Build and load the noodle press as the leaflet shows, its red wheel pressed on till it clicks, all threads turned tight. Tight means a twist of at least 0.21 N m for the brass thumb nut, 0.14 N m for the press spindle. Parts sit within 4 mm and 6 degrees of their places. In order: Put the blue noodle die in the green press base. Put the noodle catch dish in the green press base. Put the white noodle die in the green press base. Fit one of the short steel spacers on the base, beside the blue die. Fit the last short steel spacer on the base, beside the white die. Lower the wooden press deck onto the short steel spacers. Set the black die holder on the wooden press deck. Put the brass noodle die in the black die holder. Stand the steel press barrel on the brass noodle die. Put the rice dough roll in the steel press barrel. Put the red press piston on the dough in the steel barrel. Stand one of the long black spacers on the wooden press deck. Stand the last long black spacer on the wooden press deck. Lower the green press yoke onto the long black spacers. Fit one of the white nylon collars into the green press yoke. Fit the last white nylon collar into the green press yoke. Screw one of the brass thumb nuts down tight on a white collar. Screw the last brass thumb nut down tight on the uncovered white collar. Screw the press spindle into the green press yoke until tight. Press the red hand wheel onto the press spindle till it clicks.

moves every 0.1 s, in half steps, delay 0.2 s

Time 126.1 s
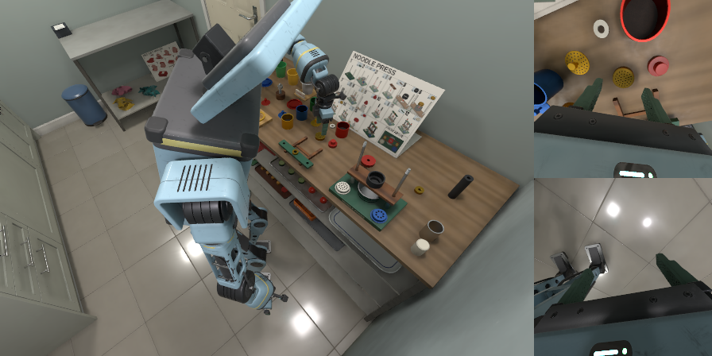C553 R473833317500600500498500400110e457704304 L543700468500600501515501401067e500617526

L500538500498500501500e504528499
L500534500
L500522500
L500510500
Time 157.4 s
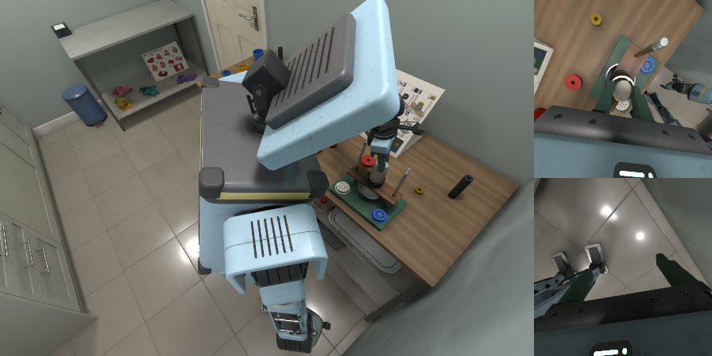C553 R514833287500600500515500401110e500704272 L580665384523597487447501415031e544614464

hold
L500500500500500500519
hold
hold
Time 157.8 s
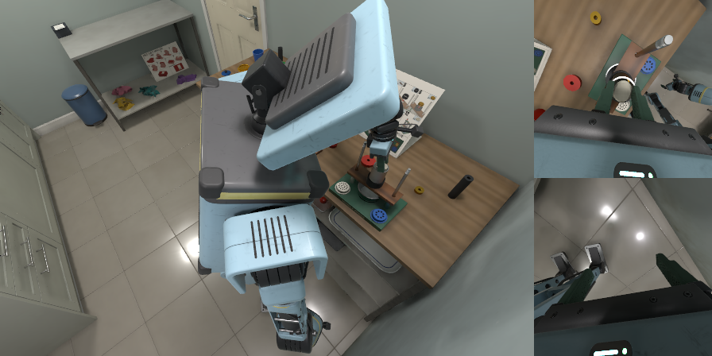C553 R514833287500600500515500401110e500704272 L580667384523597488448501415031e544615464

hold
L500498500
L498476501500498500500
L501446504501492502500
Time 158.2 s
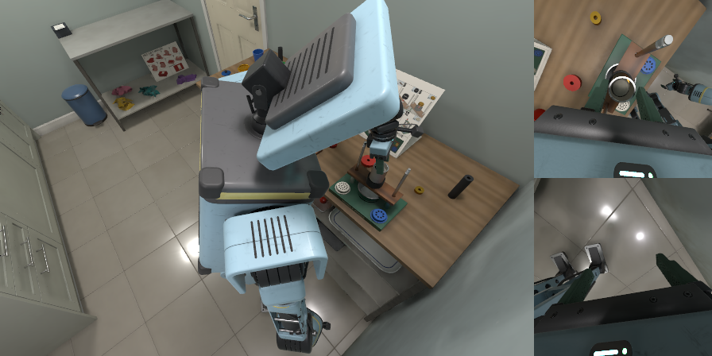C553 R514833287500600500515500401110e500704272 L580667384523597488448501415050e544615464

L507452531502484506500
L516484569503480508500
L520514593503478508500e466504550
L521528597503478508500
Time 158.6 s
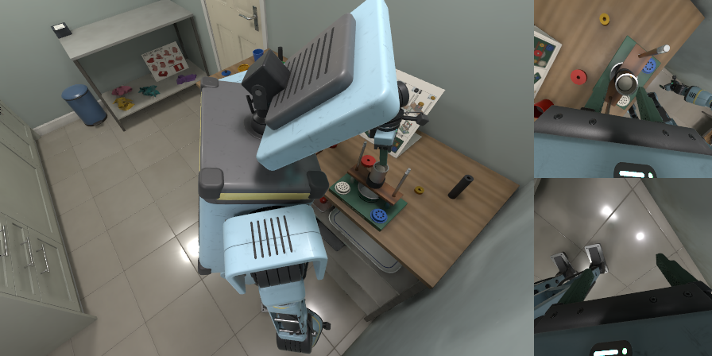C553 R514833287500600500514500401110e500704272 L581659388521597490455501411050e542611465

L517534595503480508500
L512538594503482508500
L502542594502480506500
L489542593502480506500
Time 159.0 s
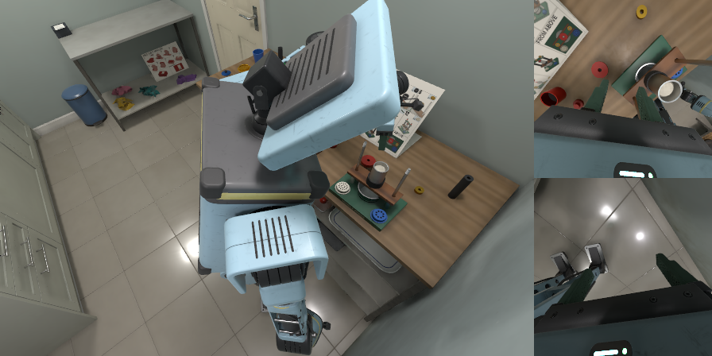C553 R514833287500600500514500401110e500704271 L585665410516599495470500405050e535614476

L473542587501480509500
L459542582501480509500e441514545
L447540575503480508500e438510543
L439538569502480506500e432514539
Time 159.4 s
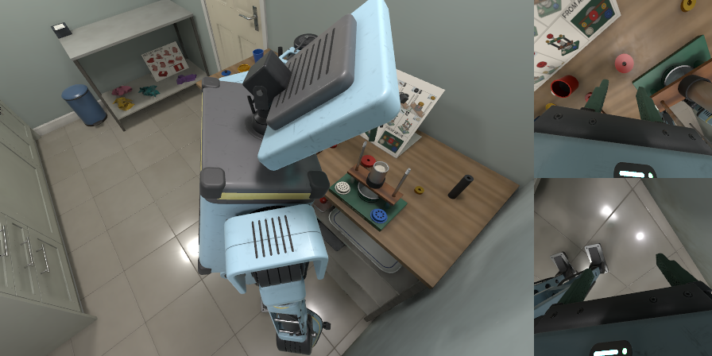C553 R514833287500600500514500401110e500704271 L581674430511599498485500401050e524619486

L432540564500480507500e427516538
L430542561500480507500
L433550554501482509500
L439550549500482507500
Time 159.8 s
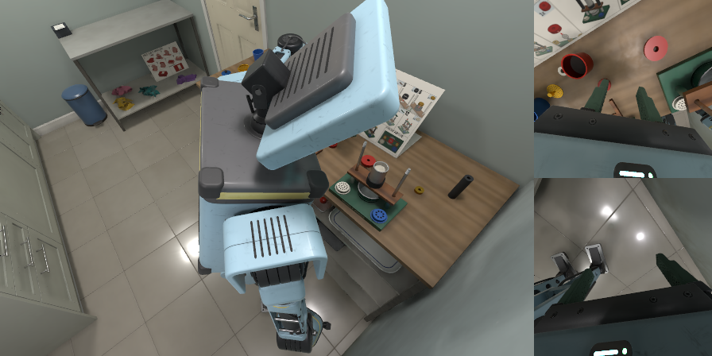C553 R514833288500600500514500401110e500704272 L568683445506600500500500400050e509622496

L456548535499484506500
L478542518499488506500
L493528507
L498510501501498502500
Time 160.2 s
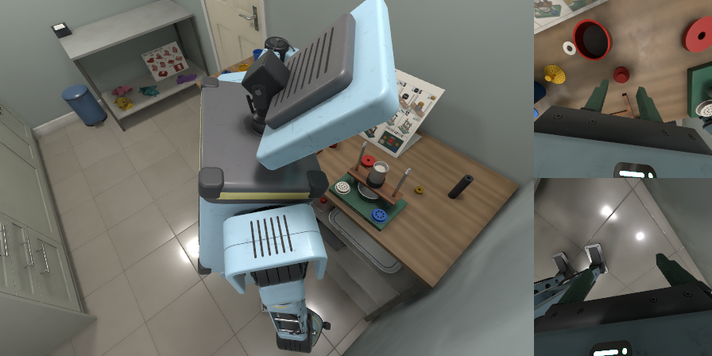C553 R514833287500600500515500401110e500704272 L556694454501600500513500401050e495626501

L500500500
hold
L502500499500500500497
L502512499500500500496
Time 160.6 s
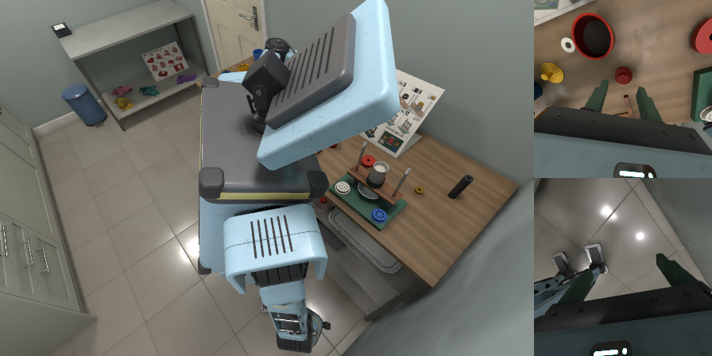C553 R514833287500600500514500401110e500704272 L556696455500600500515500401050e495627501

L502530499
L500542500499500498497
L500542500
L500538500500500500497
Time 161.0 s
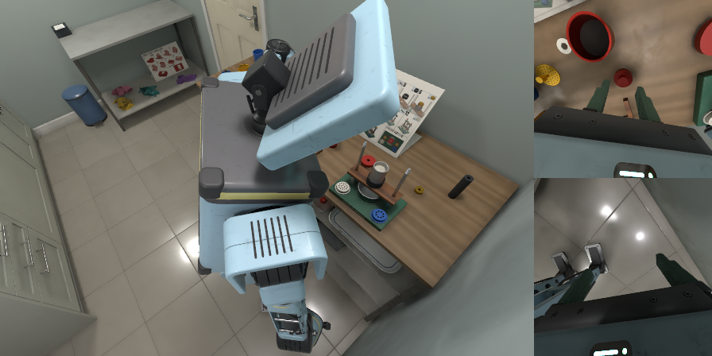C553 R514833287500600500514500401110e500704272 L556701455500600500515500401043e496628501

L499532498
L500520500500500500497
hold
L500500500
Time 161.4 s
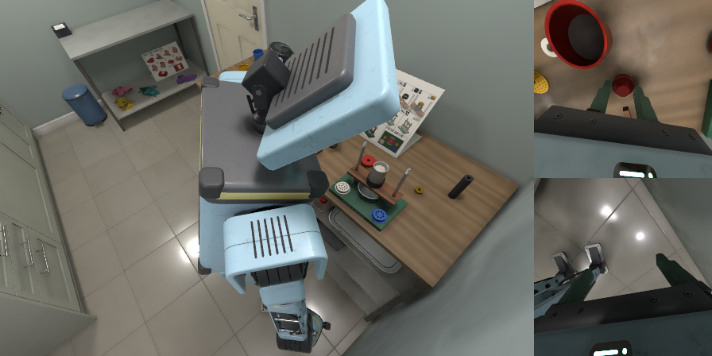C553 R514833287500600500515500401110e500704272 L556709455500600500515500401037e497631500

hold
L500500500500500500497
hold
L500500500500500500497
hold
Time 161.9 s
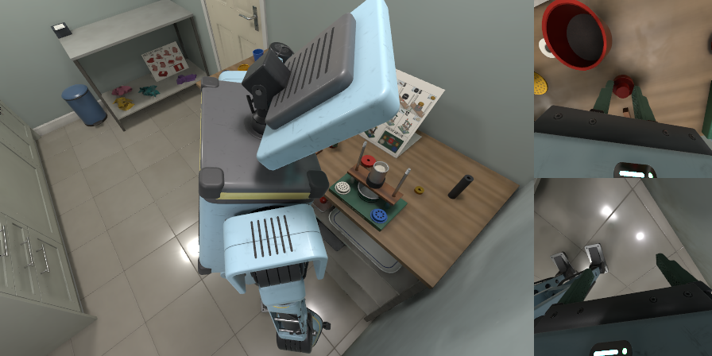C553 R514833287500600500515500401110e500704272 L556709455500600500515500401034e497631500

L500500500500500500497
hold
L500500500500500500497
hold
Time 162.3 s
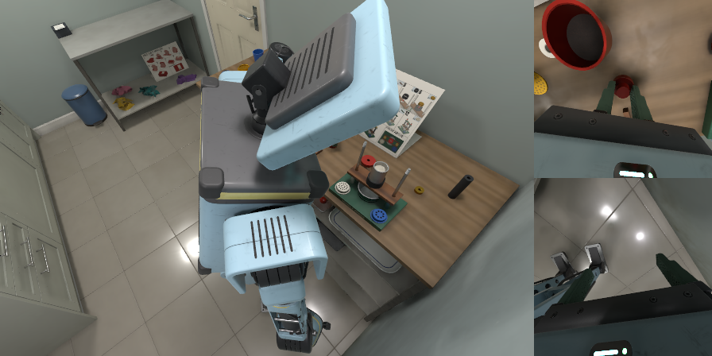C553 R514833287500600500515500401110e500704272 L556709455500600500515500401028e497631500

L500500500500500500497
hold
L500500500500500500497
hold
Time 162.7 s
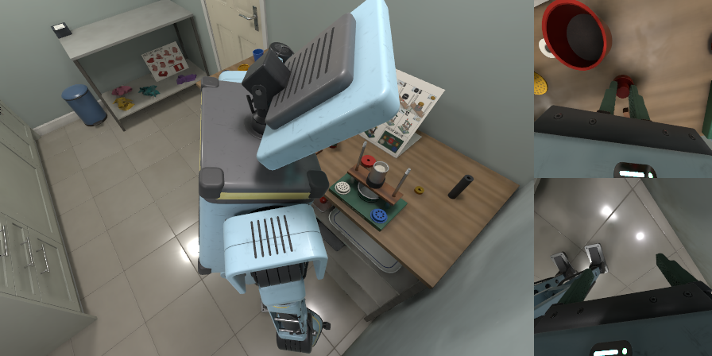C553 R514833287500600500515500401110e500704272 L556709455500600500515500401022e497631500

L500500500500500500497
L500480500500500500497
L500452500500500500497e493478505
L500442500
L499448498500500500497
L499466498
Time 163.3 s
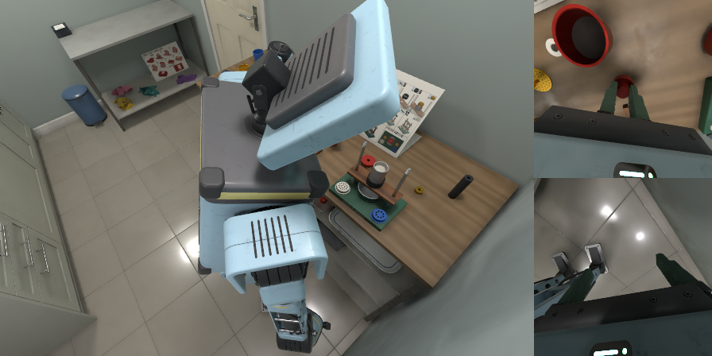C553 R514833287500600500515500401110e500704271 L556704455501600500515500401021e497629500

hold
hold
hold
L500500500
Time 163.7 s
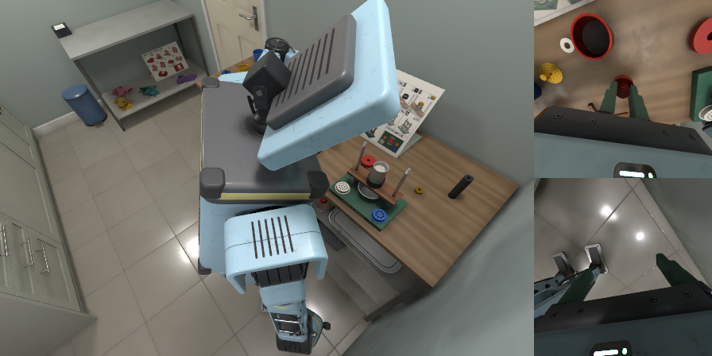C553 R514833287500600500514500401110e500704271 L556696455501600500515500401021e495627501

hold
L502492499500502500500
L504468492500508500500
L512444479500514500500
L525436456501520502500
L538440435501522502500
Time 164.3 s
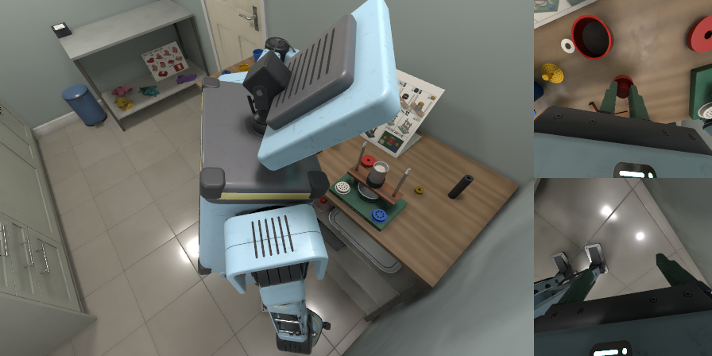C553 R514833287500600500515500401110e500704271 L556693454500600500512500401021e496626501

L545446425501522502500e583474465
L546452419500522500500e584472459
L544458416500522500500
L541460416499520503500
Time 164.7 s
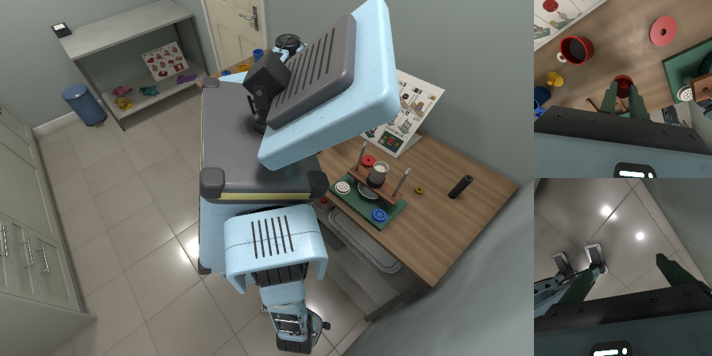C553 R514833287500600500515500401110e500704271 L564680441500600500496500400021e509622496

L537456413498520501500
L533458411500520500500
L528456410500520500500
L522456409500522500500e557468431
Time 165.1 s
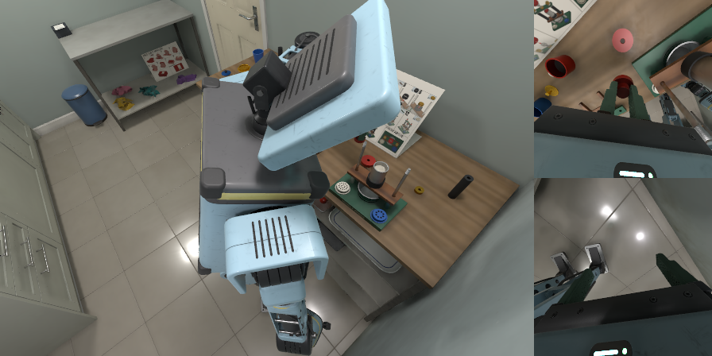C553 R514833287500600500514500401110e500704271 L573670422499600500480500402021e527617484

L517458408500522500500
L511458407500522500500
L509468411500522500500
L509482418500522500500
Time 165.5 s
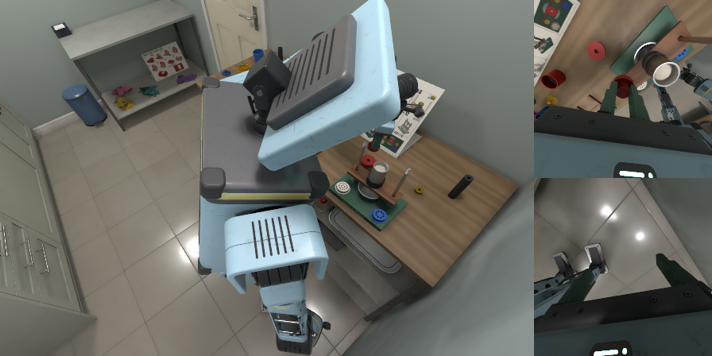C553 R514833287500600500514500401110e500704271 L578661402499600501464501407021e540611468

L507508447498518501500
L502522474498512501500
L500516493500506500500
hold
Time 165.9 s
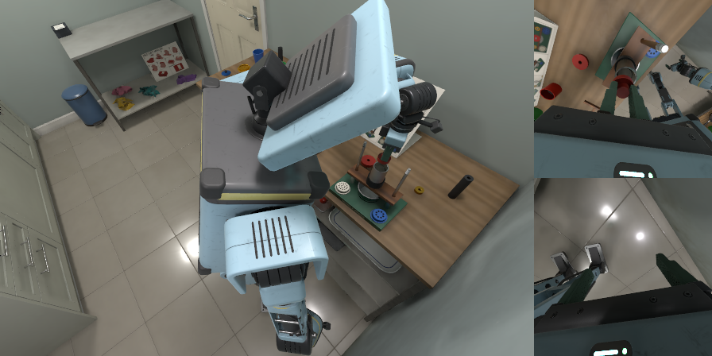C553 R514833287500600500515500401110e500704271 L579657385498600502450500414021e548609454

L500502500
hold
hold
L501508502
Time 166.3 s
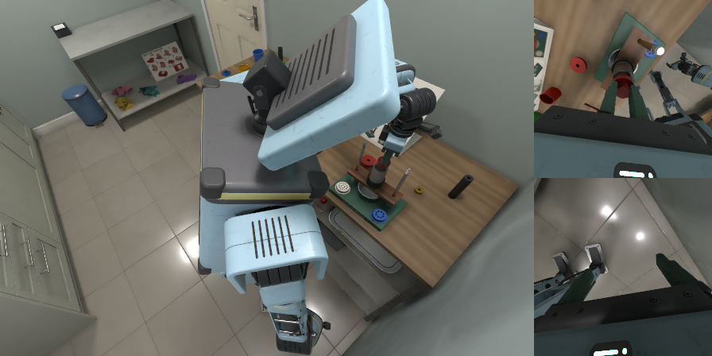C553 R514833287500600500514500401110e500704271 L579659384498600502447501415021e549610453

L501516502
L500516500
L500514500
L500514500
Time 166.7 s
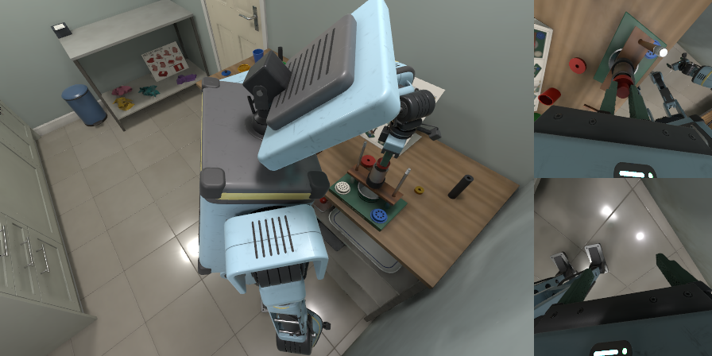C553 R514833287500600500514500401110e500704271 L579661384498600502448500415021e549611454

L500514500
L500514500
L500512500
L500508500
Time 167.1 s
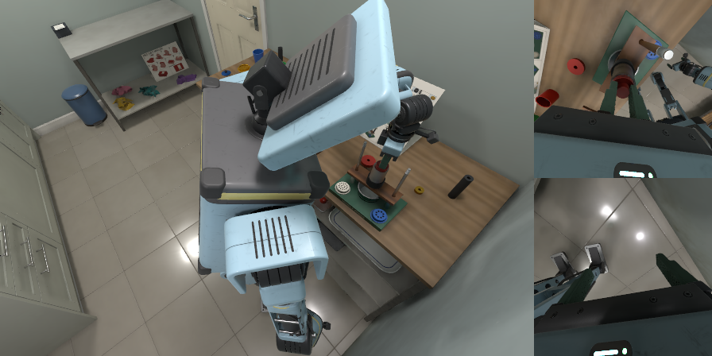C553 R514833287500600500514500401110e500704271 L579664384498600502448500415021e549613454

hold
hold
hold
L501498502500500500523
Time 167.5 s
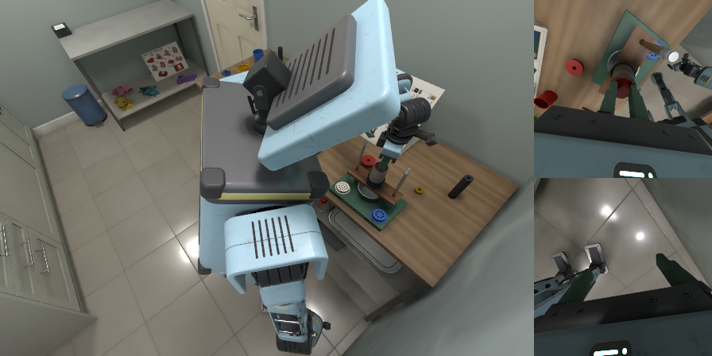C553 R514833287500600500514500401110e500704271 L579666384498600502448500415021e549614454

hold
L500500500
hold
L500484500
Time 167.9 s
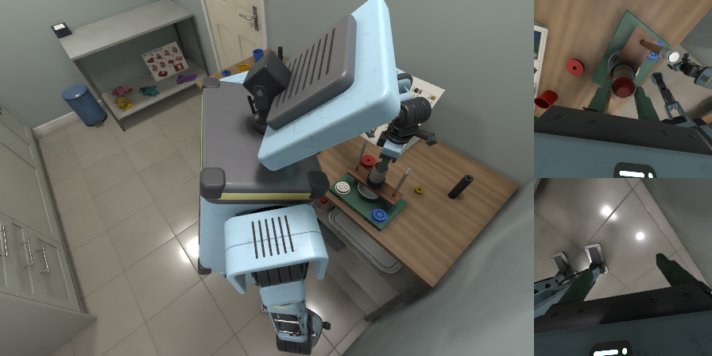C553 R514833287500600500514500401110e500704271 L580666384498600502448500415044e549613454

L502454499498500497500
L519442496493498490500
L551452496489494481500
L583474496486492473500
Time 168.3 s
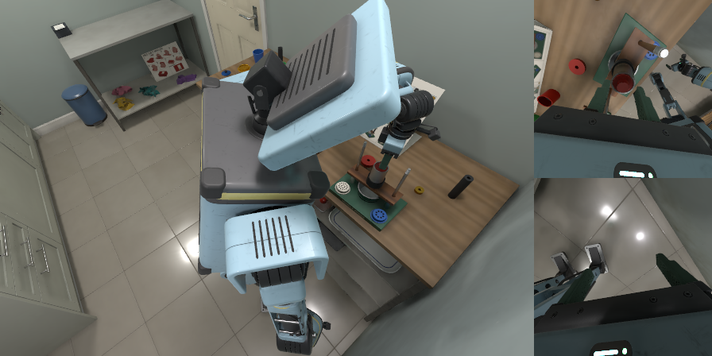C553 R514833287500600500514500401110e500704271 L580660384500600500448500415044e549611454

L599498495486494473500e502504496
L606514495487494475500e506514491
L606520495487494475500e510522486
L604524496487494475500
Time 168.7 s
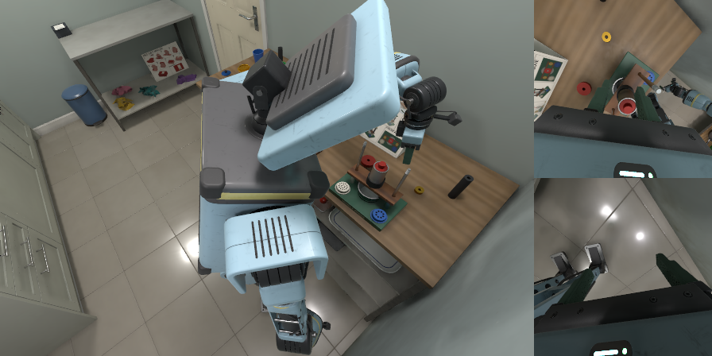C553 R514833287500600500515500401110e500704271 L598655383519598491452501412044e548610454

L604524496490494475500
L604524496490496475500
L605526493487496475500
L605528493487494475500
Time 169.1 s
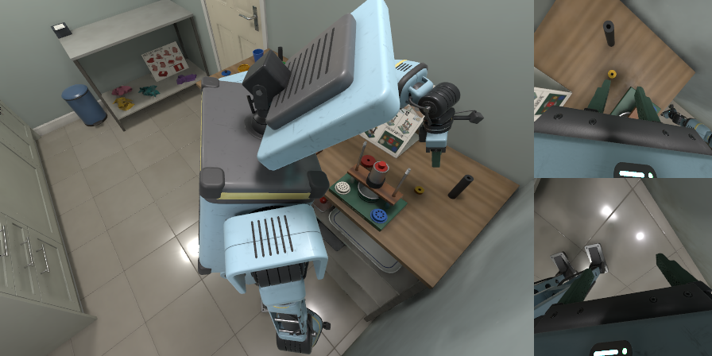C553 R514833287500600500515500401110e500704271 L622660382536592484456502410044e551615450

L601530495489494474500
L596532494489494474500
L591536495487494475500
L570538495490496478500
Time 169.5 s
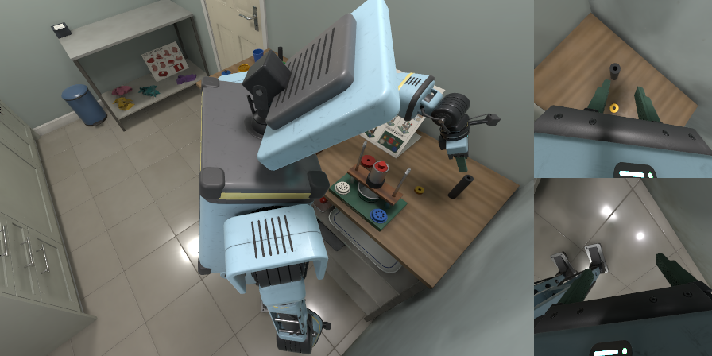C553 R514833287500600500515500401110e500704271 L644666381553582478460501408044e554622442

L542538498493496483500
L518528497496498488500
L504514499
hold
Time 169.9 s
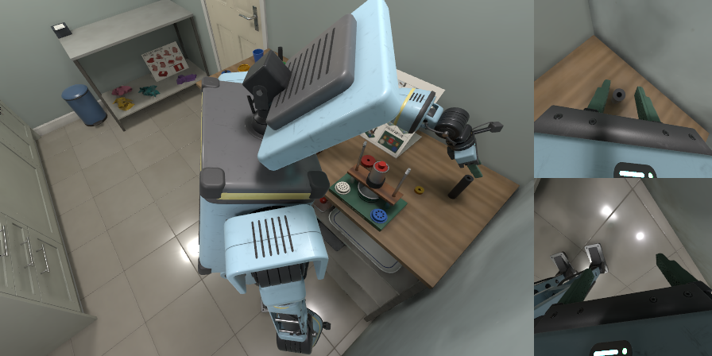C553 R514833287500600500515500401110e500704271 L657673380565572475463500407044e555631434

hold
hold
hold
L500502500
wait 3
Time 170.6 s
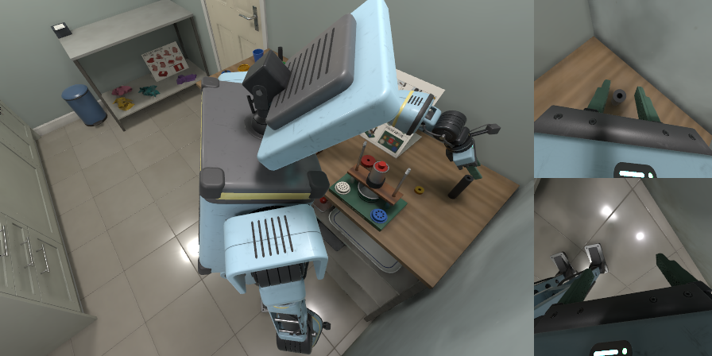C553 R514833287500600500515500401110e500704271 L657674380566571475463501407044e555632435

L500522500499500498500
L500542500
L500550500
L499544498
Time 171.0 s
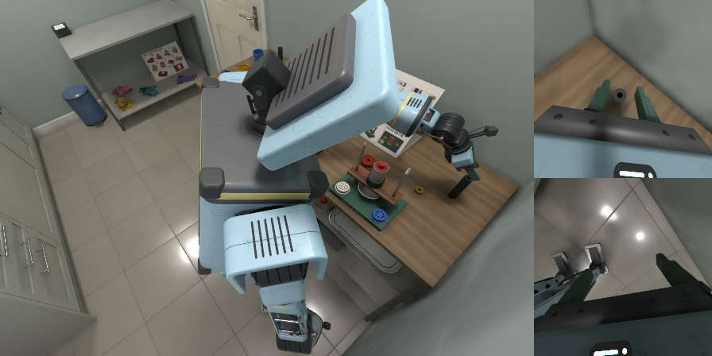C553 R514833287500600500514500401110e500704271 L657678380566570474463501407044e555633434

L499542498
L500534500
L500520500
hold
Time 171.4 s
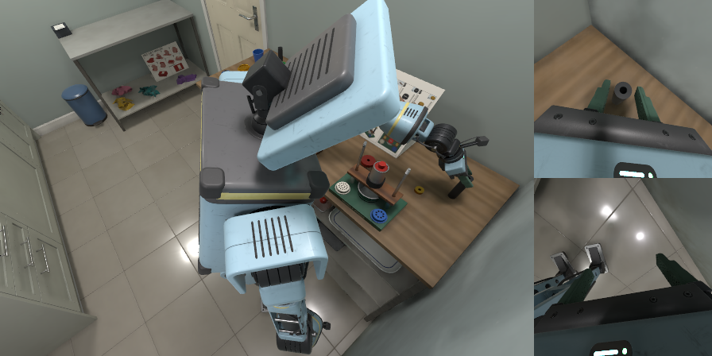C553 R514833287500600500514500401110e500704271 L657687380566570474463501407044e555638433

L500500500
L500500500500498500500
hold
hold
hold
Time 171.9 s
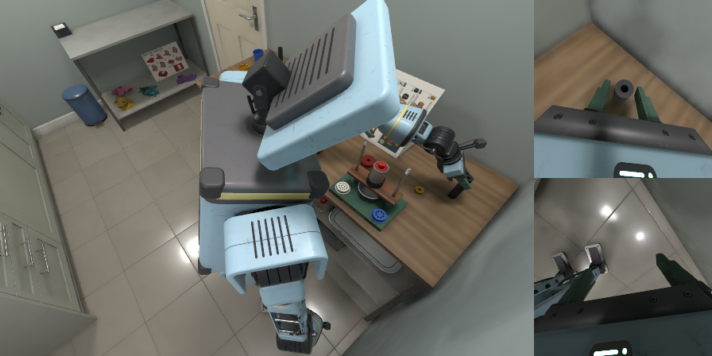C553 R514833287500600500515500401110e500704271 L657689380566570475464501407044e554640432

hold
hold
hold
L500498500
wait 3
L500500500500500500495
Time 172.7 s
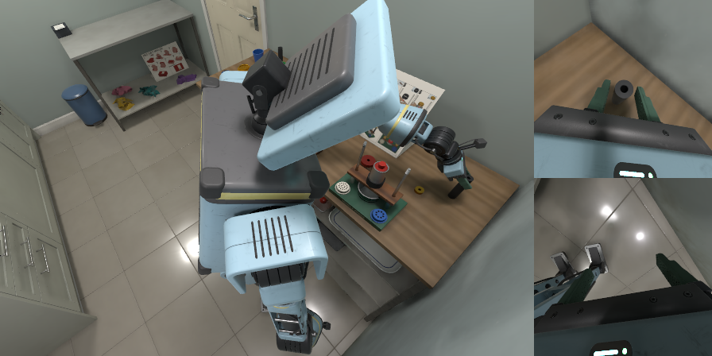C553 R514833287500600500515500401110e500704271 L657689380567570475464501407044e554640432

hold
L500500500500500500495
L500500500500500500495
hold
L500500500500500500495
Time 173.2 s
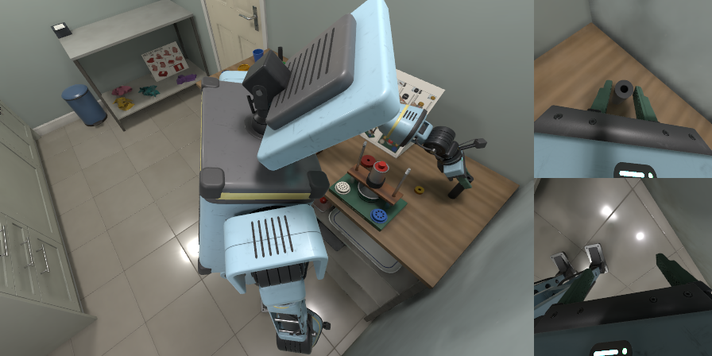C553 R514833287500600500515500401110e500704271 L657689380567570475464501407034e554640432

hold
L500500500500500500495
hold
hold
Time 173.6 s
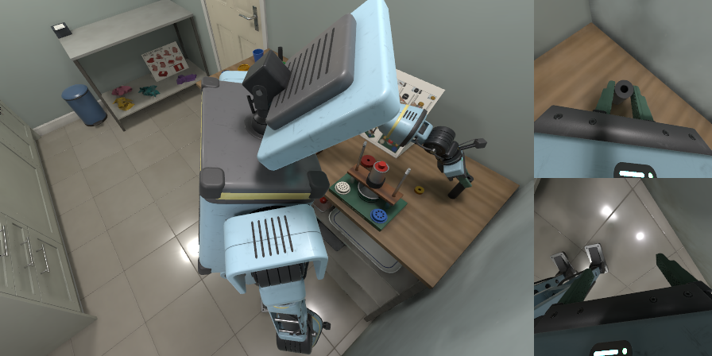C553 R514833287500600500515500401110e500704271 L657689380567570475464501407028e554640432

L500486500
L500460500500500500495
L500442500
L500444500
L500462500
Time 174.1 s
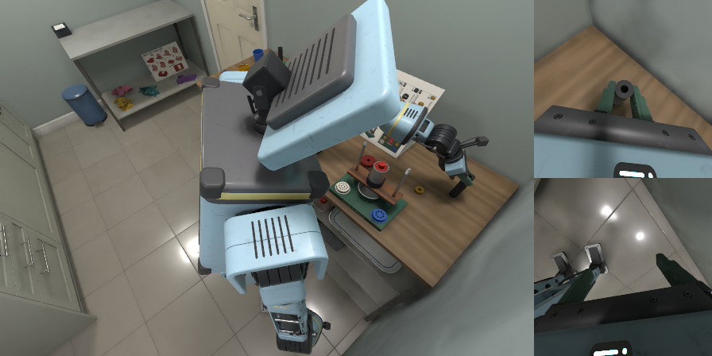C553 R514833287500600500515500401110e500704271 L657685380567570475464501407027e555638433

L500482500
hold
hold
hold
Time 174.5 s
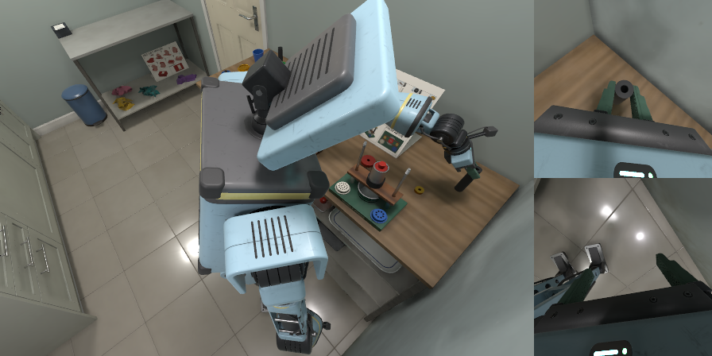C553 R514833287500600500515500401110e500704271 L657676380566570475464501407027e555633435

L477478494500510500500e494482531
L450454491500518500500
L432436489500524500500
L421432484500528500500
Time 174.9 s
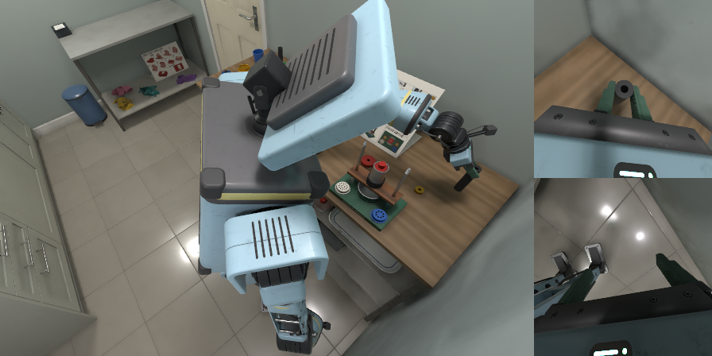C553 R514833287500600500514500401110e500704271 L654673379565570472459501409027e555632437

L417426482500530500500
L417424482498530501500
L417424482499532503500
L415426483501532502500
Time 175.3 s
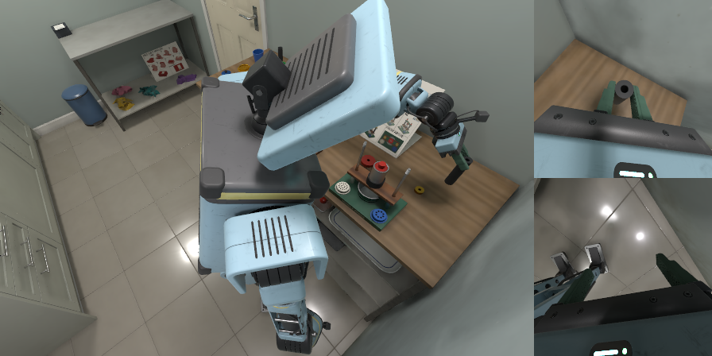C553 R514833287500600500514500401110e500704271 L637658376559570459442501419027e551625452

L415424483500532500500
L414424482500532500500
L413428483500532500500e481468525
L411430484500534500500
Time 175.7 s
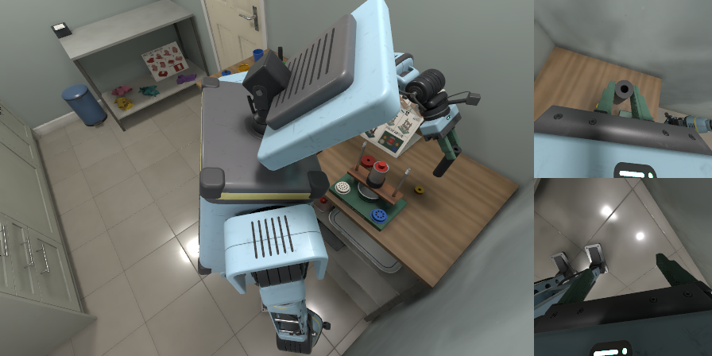C553 R514833287500600500515500401110e500704271 L618642373547570447425501434027e546618461

L411432484500534500500
L415444483499534503500
L436470488499530503500
L458496492500524500500
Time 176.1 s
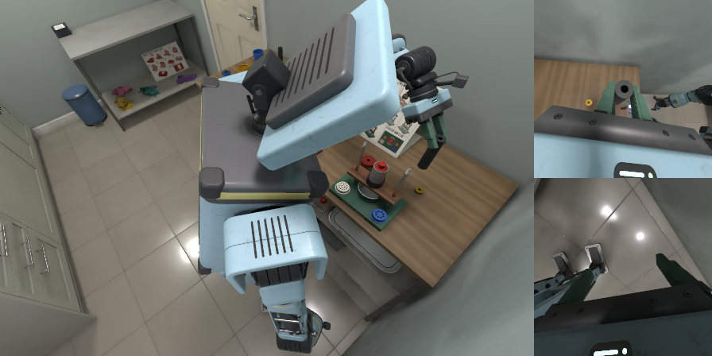C553 R514833287500600500515500401110e500704271 L599627369533570437411502455027e542612466

L481506496500514500500
R500500500
L499500498
hold
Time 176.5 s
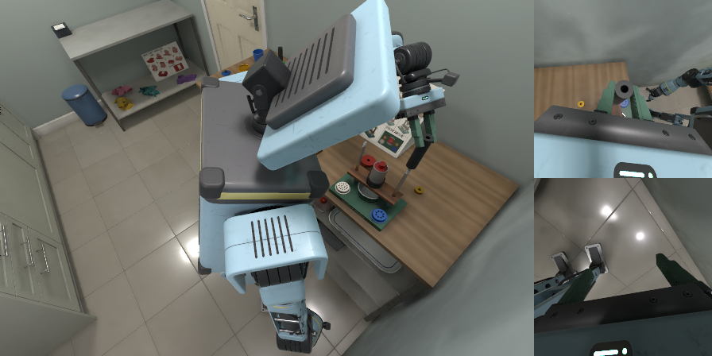C553 R514833287500600500515500401110e500704271 L591625368524571433405501468027e541613467

hold
hold
L500508500
L500516500
L500518500
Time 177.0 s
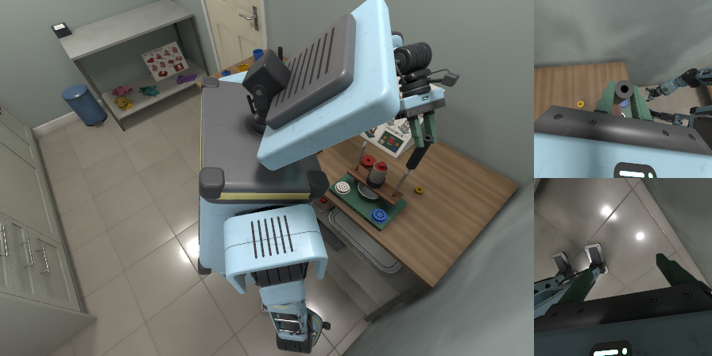C553 R514833287500600500514500401110e500704271 L591626368523571433405501468027e542613467

L500514500
L500514500
L500514500
L500514500
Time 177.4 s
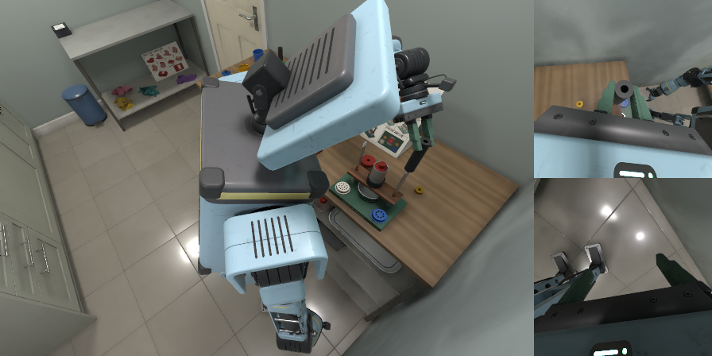C553 R514833287500600500515500401110e500704271 L591629368523571433405501468027e541615468

L500512500
L500508500
hold
hold
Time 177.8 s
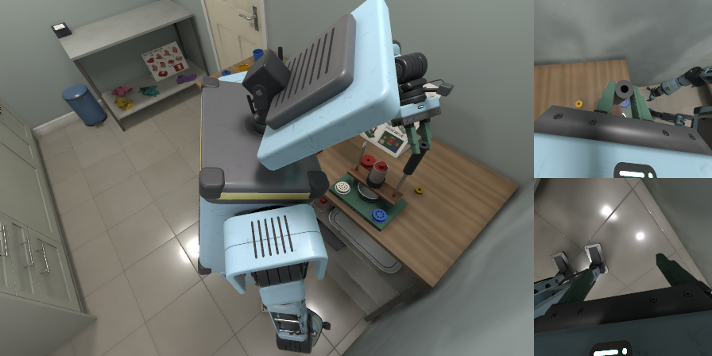C553 R514833287500600500515500401110e500704271 L591632367523571433405501468027e541617468

hold
L501518502
L501540502
L500556500
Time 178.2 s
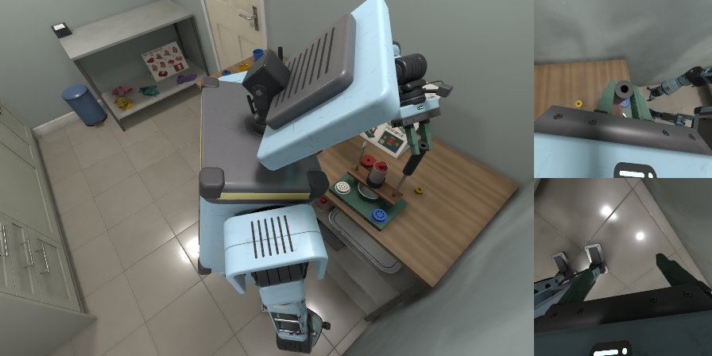C553 R514833287500600500515500401110e500704271 L591633367524571433405501468027e541617468

L500562500e496526508
L500566500e496528508
L500564500e496532505
L500566500e496534505
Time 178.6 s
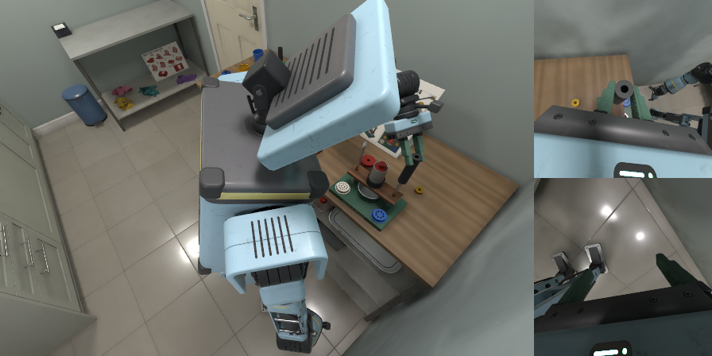C553 R514833287500600500515500401110e500704271 L592646368523571433405501468027e541622470

L500562500e495530503
L498556501e495528503
L500542500e497520502
L500534500
